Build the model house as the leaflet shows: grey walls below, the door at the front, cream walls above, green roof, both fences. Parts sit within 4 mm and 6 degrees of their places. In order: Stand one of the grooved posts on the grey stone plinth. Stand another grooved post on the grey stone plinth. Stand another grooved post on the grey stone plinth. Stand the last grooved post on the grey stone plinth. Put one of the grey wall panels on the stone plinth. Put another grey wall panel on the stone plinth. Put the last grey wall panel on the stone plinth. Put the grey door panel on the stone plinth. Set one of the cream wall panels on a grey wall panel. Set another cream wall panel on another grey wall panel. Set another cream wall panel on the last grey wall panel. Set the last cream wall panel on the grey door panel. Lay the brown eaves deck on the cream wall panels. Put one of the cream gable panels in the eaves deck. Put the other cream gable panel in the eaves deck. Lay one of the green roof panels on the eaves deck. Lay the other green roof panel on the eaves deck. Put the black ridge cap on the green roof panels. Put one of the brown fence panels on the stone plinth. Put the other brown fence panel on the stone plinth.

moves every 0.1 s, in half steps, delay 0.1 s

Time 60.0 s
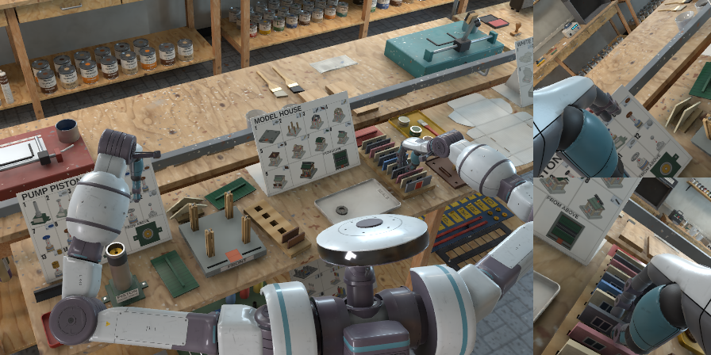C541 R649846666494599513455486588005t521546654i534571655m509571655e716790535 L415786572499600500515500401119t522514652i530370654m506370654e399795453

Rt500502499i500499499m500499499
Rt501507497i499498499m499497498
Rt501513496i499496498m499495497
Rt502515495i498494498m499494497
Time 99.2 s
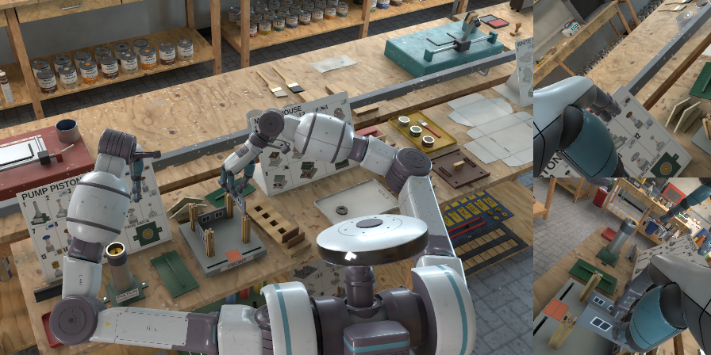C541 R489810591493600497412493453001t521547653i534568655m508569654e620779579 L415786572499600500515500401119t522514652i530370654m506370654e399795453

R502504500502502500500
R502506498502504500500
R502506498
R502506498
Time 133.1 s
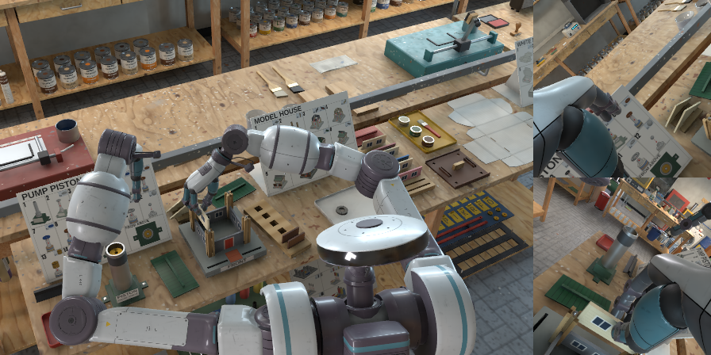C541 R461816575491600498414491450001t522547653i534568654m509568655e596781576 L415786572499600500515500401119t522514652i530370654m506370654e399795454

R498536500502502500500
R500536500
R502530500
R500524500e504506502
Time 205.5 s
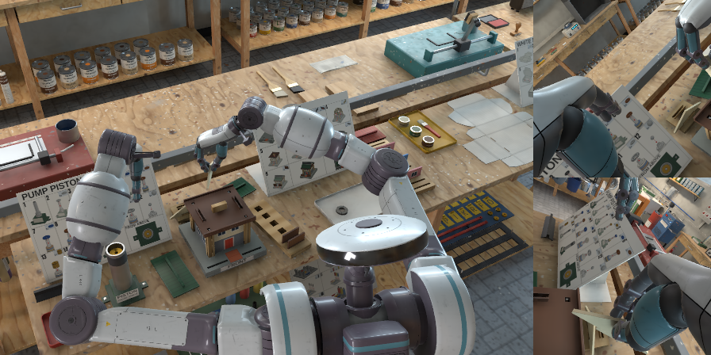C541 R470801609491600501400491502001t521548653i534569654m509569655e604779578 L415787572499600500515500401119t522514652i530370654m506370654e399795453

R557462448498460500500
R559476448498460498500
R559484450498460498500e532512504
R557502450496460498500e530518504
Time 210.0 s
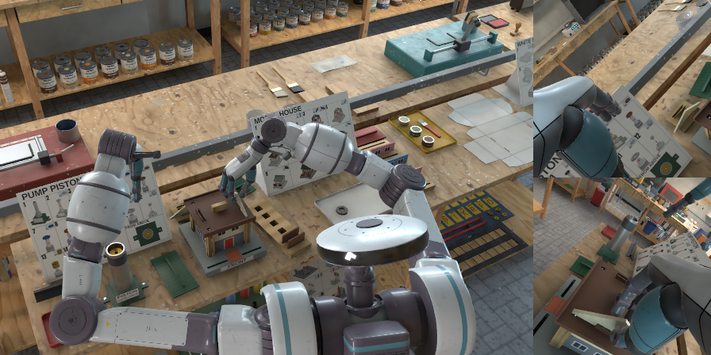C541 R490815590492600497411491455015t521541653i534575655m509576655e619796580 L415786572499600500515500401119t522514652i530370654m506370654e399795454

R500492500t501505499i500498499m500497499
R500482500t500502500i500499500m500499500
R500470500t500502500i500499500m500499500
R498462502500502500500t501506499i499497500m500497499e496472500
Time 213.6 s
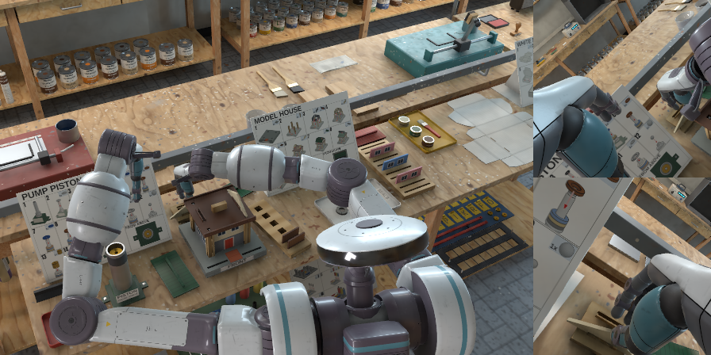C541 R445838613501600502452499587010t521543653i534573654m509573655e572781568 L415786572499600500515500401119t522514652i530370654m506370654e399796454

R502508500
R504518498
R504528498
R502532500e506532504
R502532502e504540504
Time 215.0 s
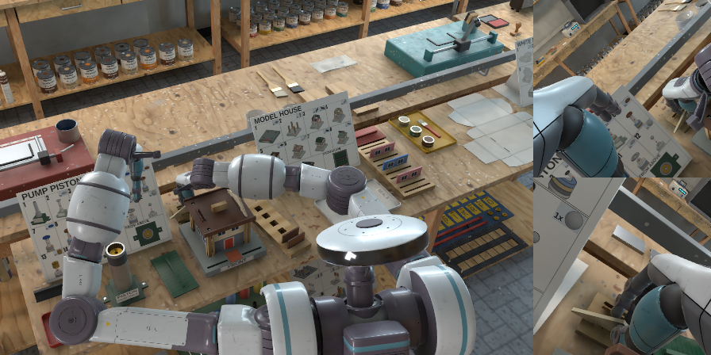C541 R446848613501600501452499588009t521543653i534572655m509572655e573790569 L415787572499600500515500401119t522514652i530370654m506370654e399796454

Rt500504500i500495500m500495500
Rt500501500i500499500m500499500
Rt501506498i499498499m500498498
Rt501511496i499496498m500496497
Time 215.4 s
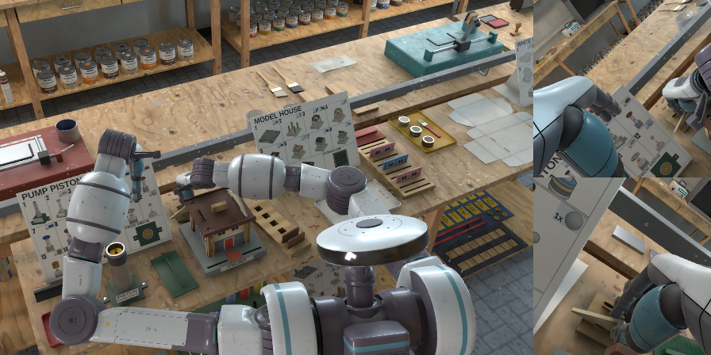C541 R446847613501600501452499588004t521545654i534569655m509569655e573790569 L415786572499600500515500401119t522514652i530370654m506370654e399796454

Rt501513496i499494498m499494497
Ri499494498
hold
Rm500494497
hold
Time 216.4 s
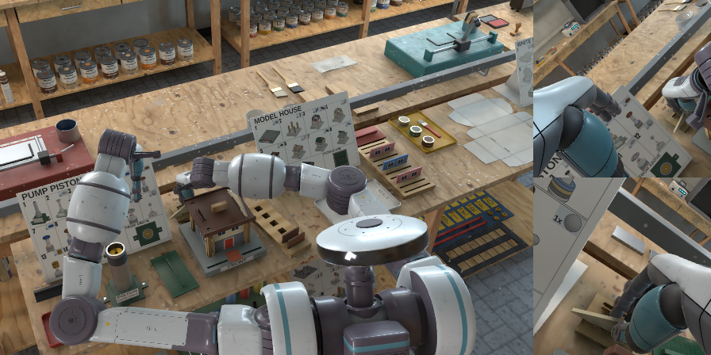C541 R446846613501600501452499588002t521547653i534568655m509568654e573789569 L415786572499600500515500401119t522514652i530370654m506370654e399796454

R500480500
R500474500
R500462500500498500500
R500448500
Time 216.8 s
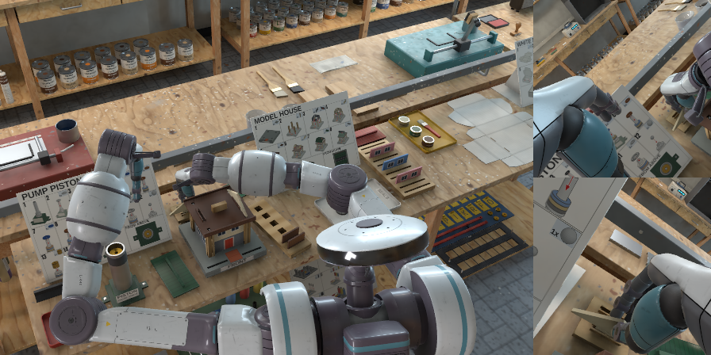C541 R446841613501600501452499588002t521547653i534568655m509568654e573787569 L415787572499600500515500401119t522514652i530370654m506370654e399796454

R502432498500496500500e506464500
R504420494500494500500e510456499
R505404490500488500500e512446499
R507394483500480500500
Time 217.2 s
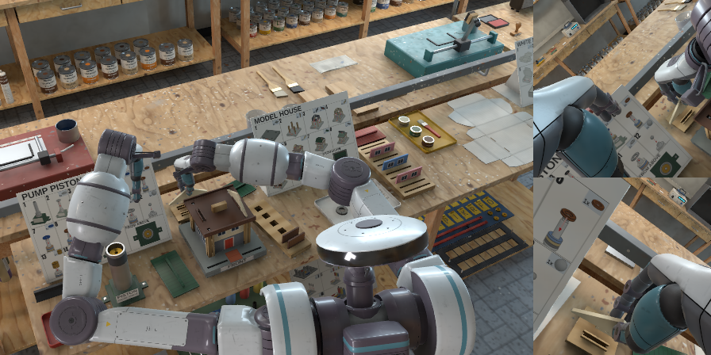C541 R447824612501600502448499585002t521547653i534568655m509568654e575778569 L415786572499600500515500401119t522514652i530370654m506370654e399796454

R510400475500472500500e528442502 Le500500502
R512416471500466502500e536440503
R514434471498462502500e538452505
R514452469498460502500e536460505
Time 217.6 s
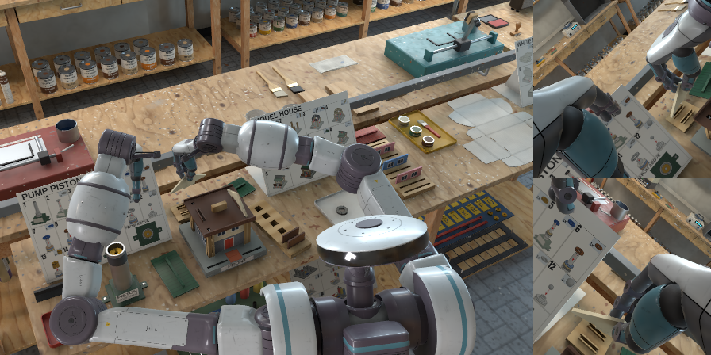C541 R449806606500600502429498570002t521547653i534568655m509568654e581766569 L415787572499600500515500401119t522514652i530370654m506370654e399796454

R514466469498462500500e532478506
R514476469498462500500e529494508
R512488469498460502500e529494508
R512494469498460502500e527498508
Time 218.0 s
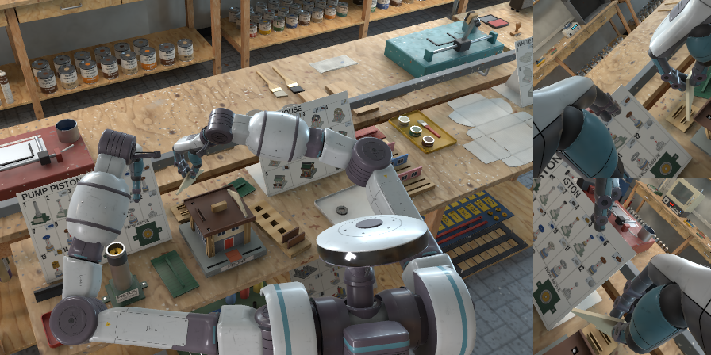C541 R451800599499600502412498547002t521547653i534568655m509568654e588762571 L415786572499600500515500401119t522514652i530370654m506370654e399796454

R514498469498462500500e523500506
R514500469498462500500e520496505
R514506469500462502500e519510509
R512506469498460502500e513524509
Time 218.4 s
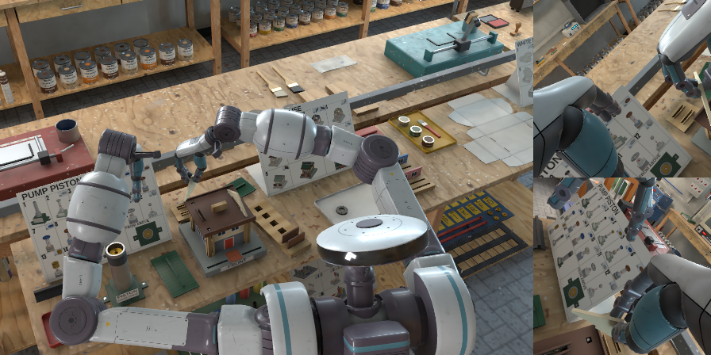C541 R454799592498600502402498521002t521547653i534568655m509568654e593762572 L415786572499600500515500401119t522514652i530370654m506370654e399796454

R512508469498460500500e505536510
R512510469498462500500e501540510
R514506469498462500500e500532506 Le500496498
R514510469500462500500
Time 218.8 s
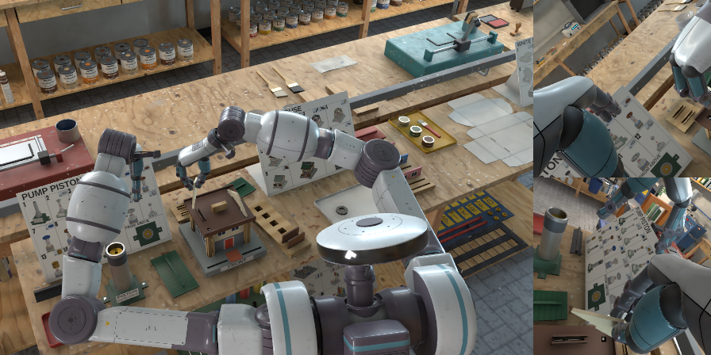C541 R457801585497600501400497493002t521547653i534568655m509568654e594769574 L415786572499600500515500401119t522514652i530370654m506370654e399795453

R514512469500460500500
R512510469498462500500
R510516471498466500500e490526501
R508516475500470500500e492508499 Le498500498
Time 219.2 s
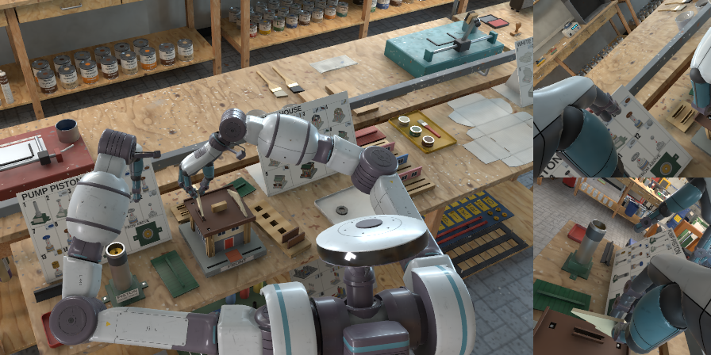C541 R459803579496600500406497466002t521547653i534568655m509568654e593776575 L415787572499600500515500401119t522514652i530370654m506370654e399794453

R509518479500476498500e492498499
R507528485498482498500e496504500
R500516494498490500500e498500500
R500516498 Le500502500
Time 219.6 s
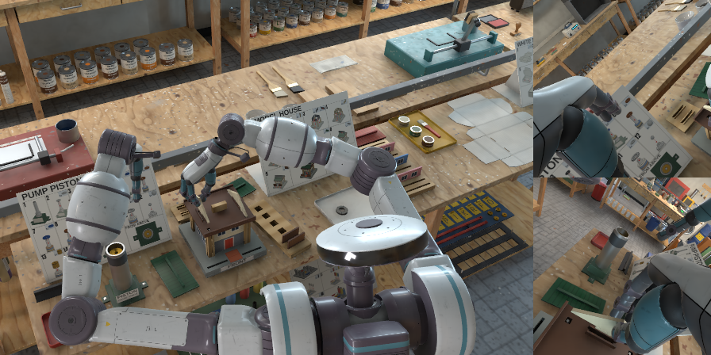C541 R460807576496600500412497453002t521547653i534568655m509568654e592776575 L415786572499600500515500401119t522514652i530370654m506370654e399796454

R500510500e498506500
Re500502500 Le499488492
R502506498
hold
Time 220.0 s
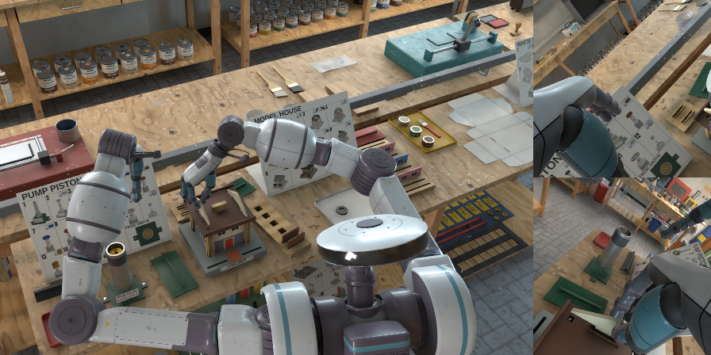C541 R461809575497600500412497453002t521547653i534568655m509568654e592777575 L416787572499600500515500401119t522514652i530370654m506370654e399795453

hold
hold
hold
R502504500
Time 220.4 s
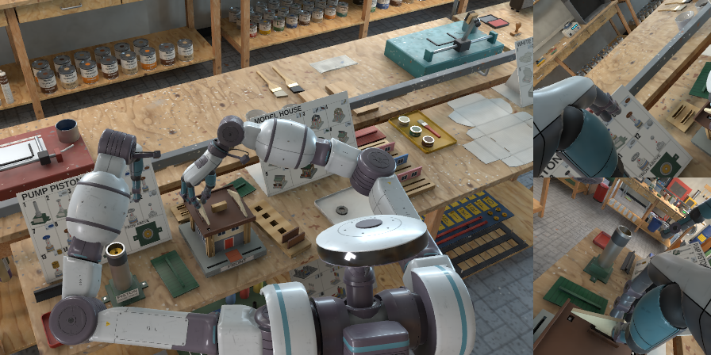C541 R460808576497600500412497453002t521547653i534568655m509568654e592776575 L415786572499600500515500401119t522514652i530370654m506370654e399795453

R502508500
R500508502
R500506500
R500506500
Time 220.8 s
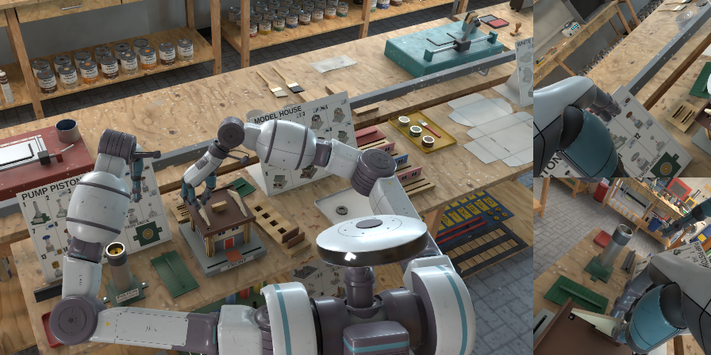C541 R461810576497600500412497453002t521547653i534568655m509568654e592777575 L415787572499600500515500401119t522514652i530370654m506370654e399795453

R500508500
R500508500
R500506500
hold
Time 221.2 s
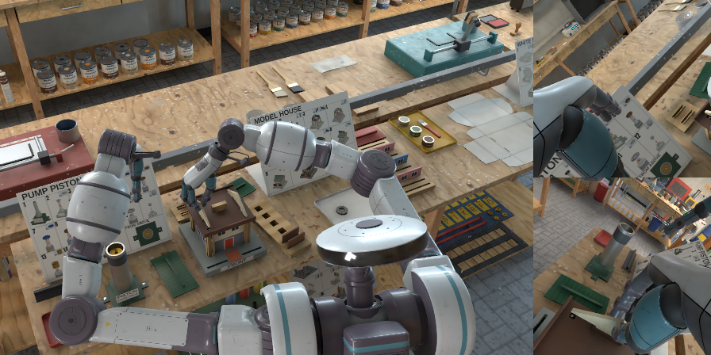C541 R461811576497600500412497453002t521547653i534568655m509568654e592778575 L415786572499600500515500401119t522514652i530370654m506370654e399795453

hold
hold
R500510498
R500518498500502498500
R500518500
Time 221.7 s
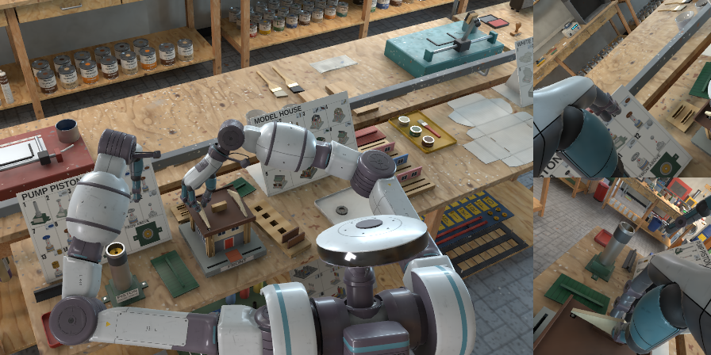C541 R461814575498600499411498454002t521547653i534568655m509568654e592779575 L415786572499600500515500401119t522514652i530370654m506370654e399795453

R498510500500500498500
R500506500
R500502500t502512496i499494497m499495498
hold
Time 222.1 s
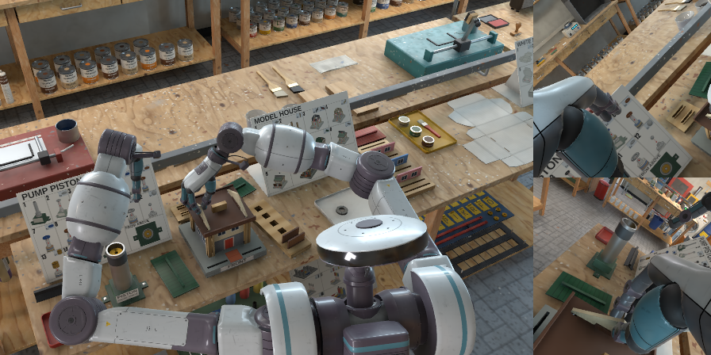C541 R461815576498600499411498454001t521547653i534568654m509568654e592780575 L415786572499600500515500401119t522514652i530370654m506370654e399795453

hold
Rt501506498i499497499m500497499
R500502500t500499500i500500501m501500500
hold
Rt500499500i500501500m500501500
hold
Rt500499500i500502500m499502500
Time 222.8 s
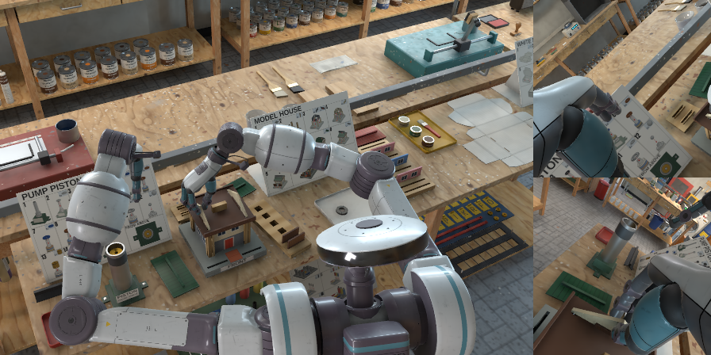C541 R461815576498600499411498454005t521545653i534569655m510570655e592780575 L415786572499600500515500401119t522514652i530370654m506370654e399795453

Rt500496500i500505500m500505500
Rt500495500i500504500
Rt500497500i500503500
Rt500501500
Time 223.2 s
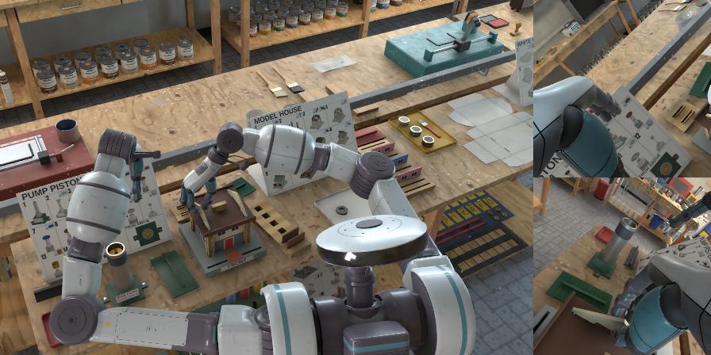C541 R461815576498600499411498454013t521541653i534574655m509574655e592780575 L415786572499600500515500401119t522514652i530370654m506370654e399795453

R500496500t500499500i500503500m500502500
R500488500
R500476500
R500466500e500470496
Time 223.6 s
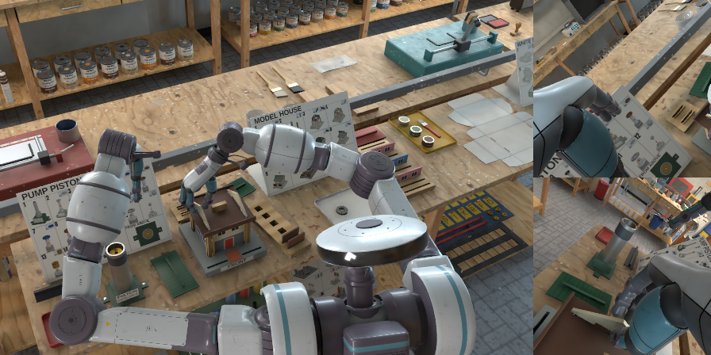C541 R461813576498600499411498454016t521540653i534576655m509576655e592779575 L415787572499600500515500401119t522514652i530370654m506370654e399795453

R500460506500504500500e500458494
R501458514500506500500e500462494 Le500498496
R500466534500514500500e504472496
R502490554498522498500e504490500
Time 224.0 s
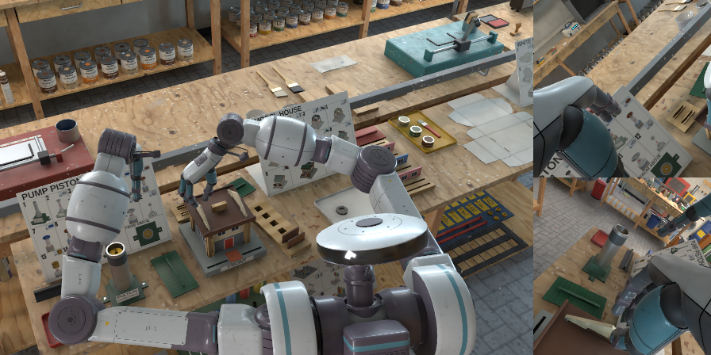C541 R461805578498600500410498457017t521540653i534577655m509576655e592772574 L415787572499600500515500401119t522514652i530370654m506370654e399795453

R501500576500530500500e510490501 Le500502500
R504520584500534500500e510496503
R504534588500536500500e514502503
R504534590502536500500
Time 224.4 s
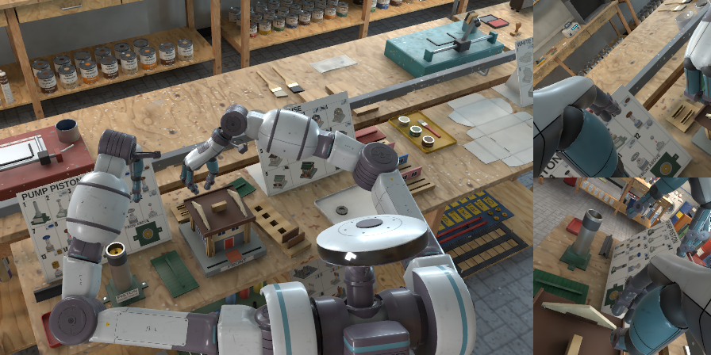C541 R461806593499600499403498478017t521539653i534577655m509576655e594770574 L416787572499600500515500401119t522514652i530370654m506370654e399796454

R506542586502536500500
R508544582502536500500
R511544577502536500500e510504503
R515542571502536500500e510496503
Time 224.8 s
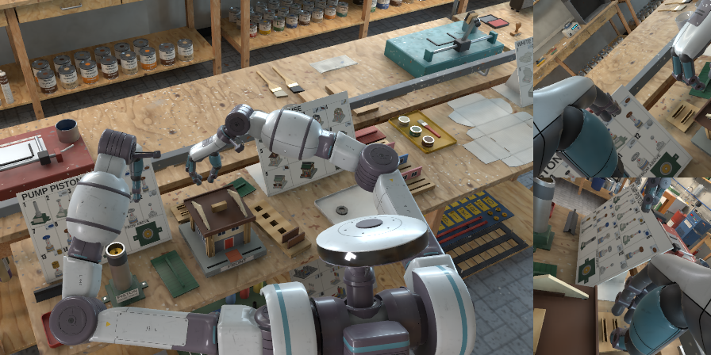C541 R463815611499600499400499504017t521539653i534577655m509576655e595772575 L415786572499600500515500401119t522514652i530370654m506370654e399796454

R517542565502536500500e516492501
R520542559502538500500e518494503
R524542552502538500500
R527544546502536500500
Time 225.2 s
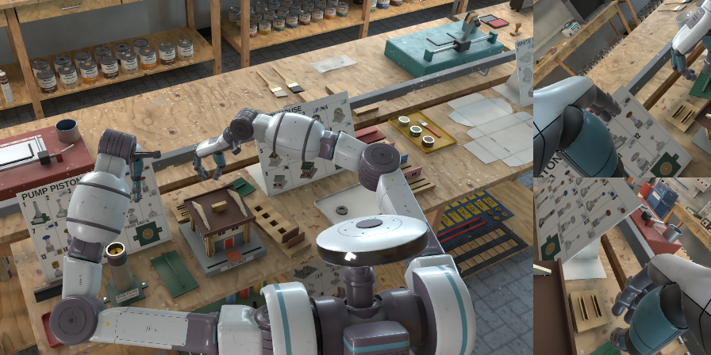C541 R467823625499600500405499530017t521539653i534577655m509576655e598771575 L415786572499600500515500401119t522514652i530370654m506370654e399795453

R531546542502536500500
R531544538502536500500
R532544534502536498500e514482499
R534546532502536498500
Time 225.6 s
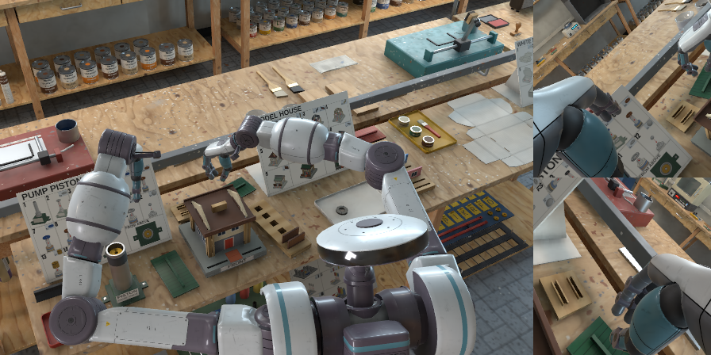C541 R473832633499600501416499554017t521539653i534577655m509576655e601770576 L416786572499600500515500401119t522514652i530370654m506370654e399795453

R532544530502534500500
R528544524500530500500
R521544519500522498500
R515542515502516498500e494504500
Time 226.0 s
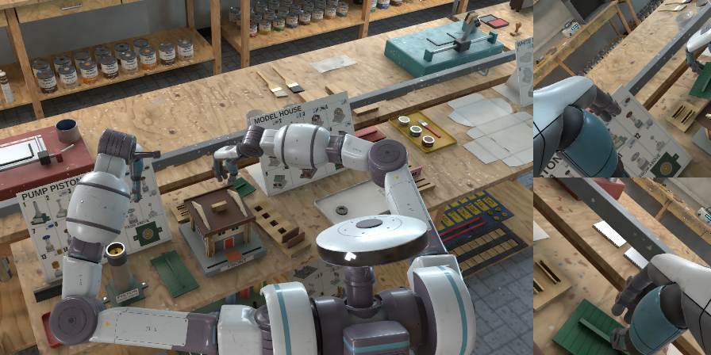C541 R480843640500600501432500574017t521539653i534577655m509576655e603770576 L416786572499600500515500401119t522514652i530370654m506370654e399796454

R507534508e494504500
R502520502e496502500
R502510498500500500500
hold
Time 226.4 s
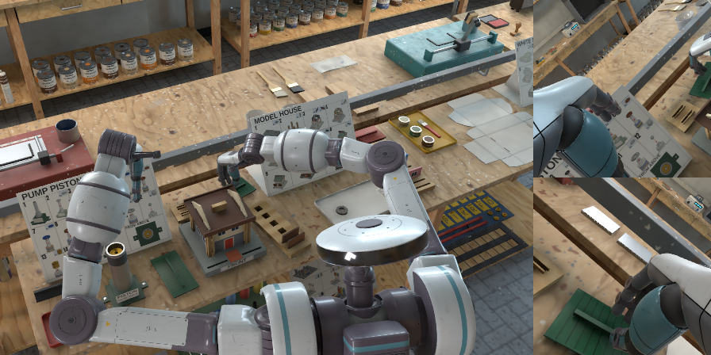C541 R481848641500600501435499576017t521539653i534577655m509576655e602770576 L415787572499600500515500401119t522514652i530370654m506370654e399796454

hold
hold
R500512502500500498500
R500522502
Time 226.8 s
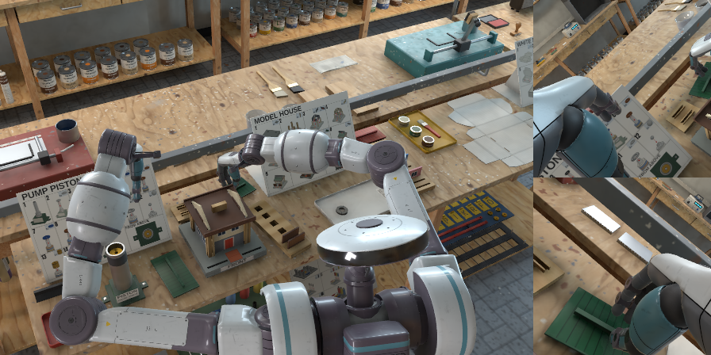C541 R482848641501600501435499576017t521539653i534577655m509576655e602771576 L416786572499600500515500401119t522514652i530370654m506370654e399795454

R500528500
R500524502
R500518502
R500512500
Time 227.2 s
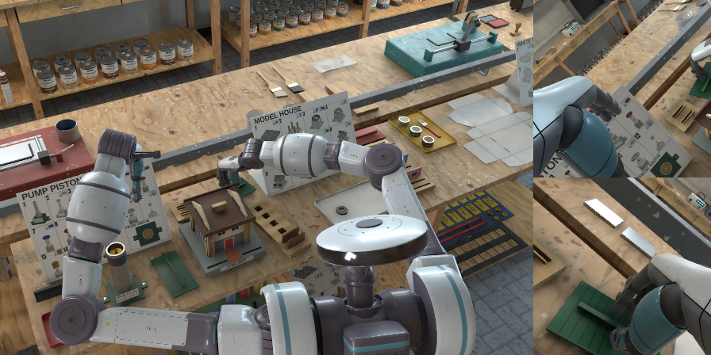C541 R481854641501600501435500576017t521539653i534577655m509576655e601774577 L415787572499600500515500401119t522514652i530370654m506370654e399796454

hold
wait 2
Rt500501500i500498500m500498500
Rt500505500i500495500m500494500
Ri500494500
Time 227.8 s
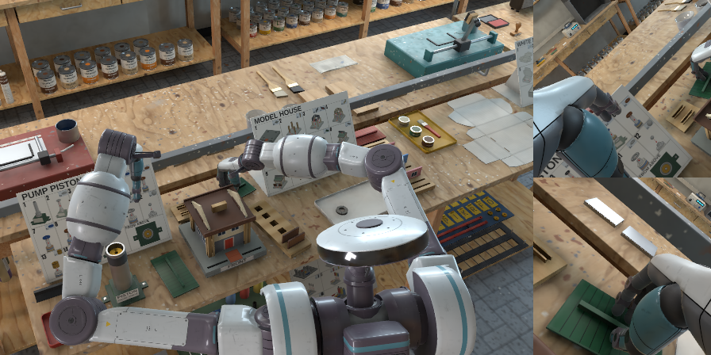C541 R482854641501600501435500576016t521540653i534576655m509575655e602774577 L416786572499600500515500401119t522514652i530370654m506370654e399796454

Ri500494500m500494500
Rt500504500i499494499m500494499
Rt500499500i499494499m500494499
Ri500496500m500499499
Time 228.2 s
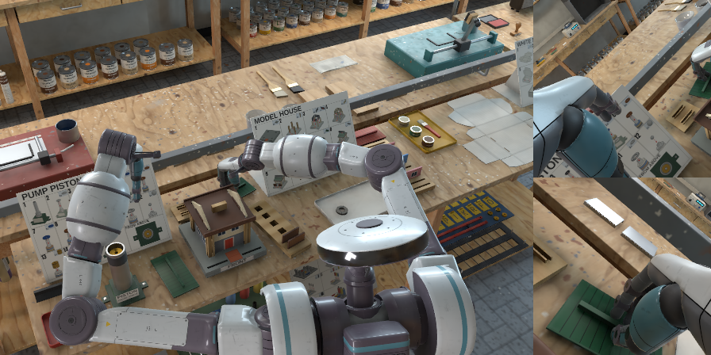C541 R481854641501600501435500576006t521544653i534570655m510569655e602774577 L415786572499600500515500401119t522514652i530370654m506370654e399796454

Rt501505498i500498499m499497498
Rt501512497i499497499m499496498
Rt501515496i499496498m499494498
hold
Ri499494498m499494497
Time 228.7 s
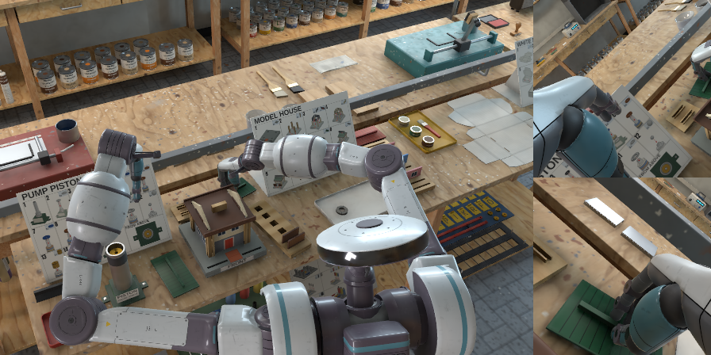C541 R482854641501600501435500576003t521545653i534568655m509568654e602774577 L415786572499600500515500401119t522514652i530370654m506370654e399796454

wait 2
R500498502
R500494502
R500486502
R500476500500502500500
R496462496498502498500e492476495
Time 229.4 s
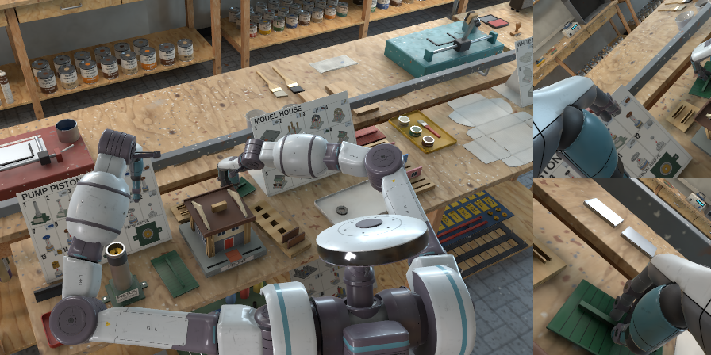C541 R482852641501600501435500576003t521545653i534568655m509568654e602773576 L415787572499600500515500401119t522514652i530370654m506370654e399796454

R487448493496502496500e479470491
R473434490491504493500e461474487
R463426485485508489500
R452412475481510487500e422492479
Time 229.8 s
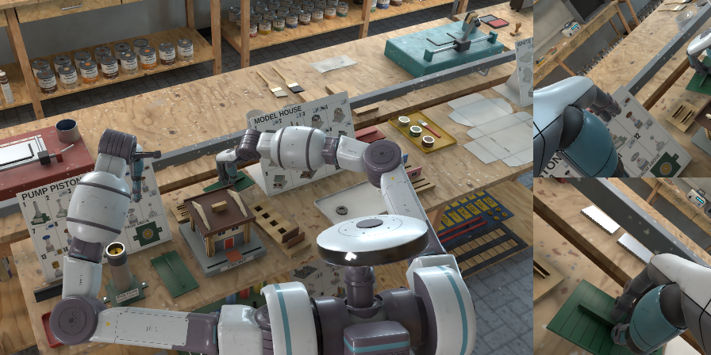C541 R478841639505600496437506578003t521545653i534568655m509568654e594768574 L416786572499600500515500401119t522514652i530370654m506370654e399795454

R449408463479510485500e412512478
R458412447477510486500e422514477
R471416434477512486500e436494474
R485424423481510485500e454468475
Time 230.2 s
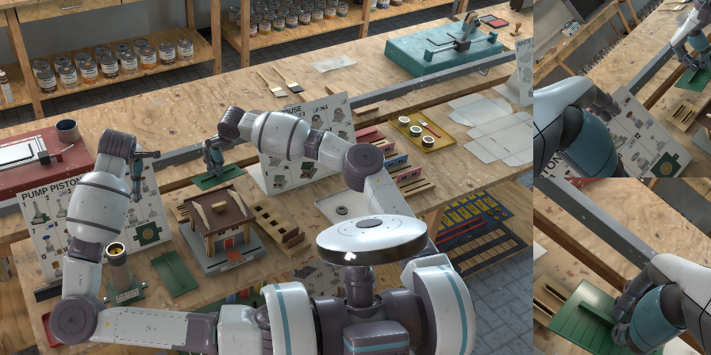C541 R469822630513597479445524580003t521545653i534568655m509568654e579768569 L415787572499600500515500401119t522514652i530370654m506370654e399795454

R492428414483508485500
R500434408483508487500
R503444404483508487500
R506462411483506487500e499470488
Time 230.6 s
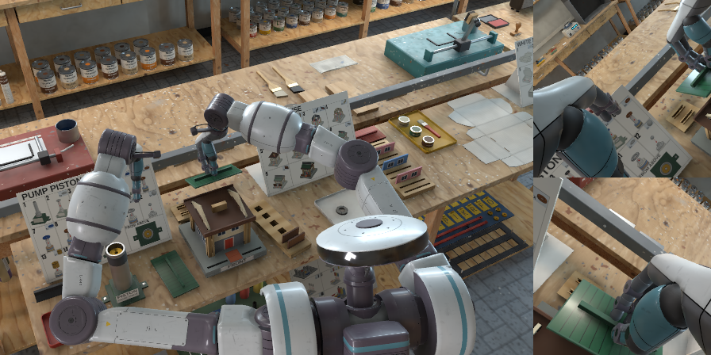C541 R468807611519592467453538580003t521545653i534568655m509568654e577760566 L415786572499600500515500401119t522514652i530370654m506370654e399796454

R505484421485506489500
R502512446489504493500
R500532470492502497500
R501534490
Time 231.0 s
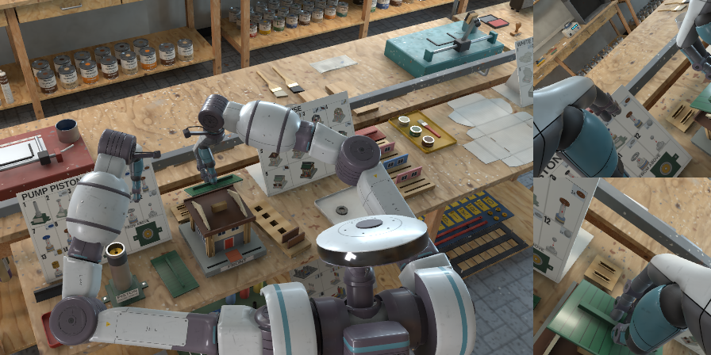C541 R469805596523588458459547578003t521545653i534568655m509568654e577759566 L415786572499600500515500401119t522514652i530370654m506370654e399796454

R502522498
R500508500
R500502498
hold
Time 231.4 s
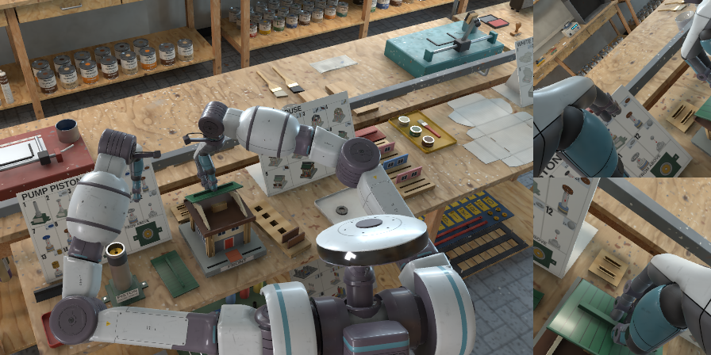C541 R469809595523587457459549577003t521545653i534568655m509568654e577761566 L416786572499600500515500401119t522514652i530370654m506370654e399796454

hold
R500508500498500498500
R502512498496500498500
R500514498496500498500
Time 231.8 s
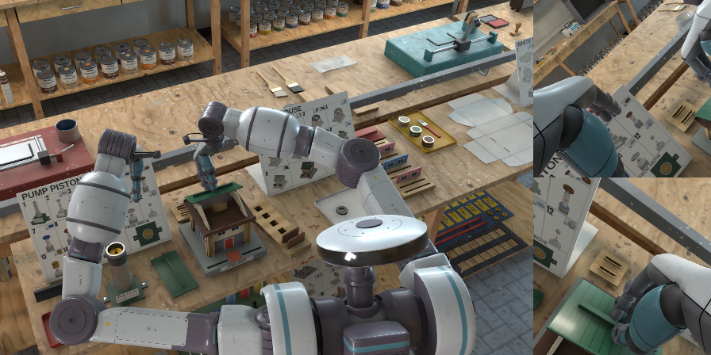C541 R469811595524586456459550576003t521545653i534568655m509568654e577762567 L415786572499600500515500401119t522514652i530370654m506370654e399796454

R500512498
R500512498t500513496m500495498
R500508500
R500506502
